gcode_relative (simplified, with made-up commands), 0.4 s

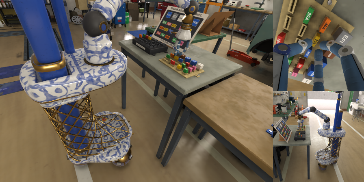R 561 -99 916, -1 0 -100, 100 1 -1, 15, tips 0 -23 147, 10 6 147, -11 6 147. Base. Camera -129 -655 1254, 44 64 -63, 85 -52 7

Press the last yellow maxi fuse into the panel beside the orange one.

G91 G1 X-0.1 Y0.0 Z-19.2 A0.0 B0.0 C0.0 S14.9
